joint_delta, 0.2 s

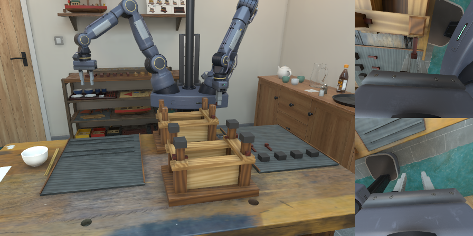R joints 58 6 2 99 -13 59 -51, 248 -553 281, 0 0 -100, -1 -100 0, 40. L joints -13 19 3 139 -38 34 -28, 278 153 186, 0 0 -100, -98 -21 0, 15. Torso joints 568. Base. Camera 1590 -26 562, -94 -3 -34, -3 100 0

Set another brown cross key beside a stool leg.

L493524488502477476525485 B500500500
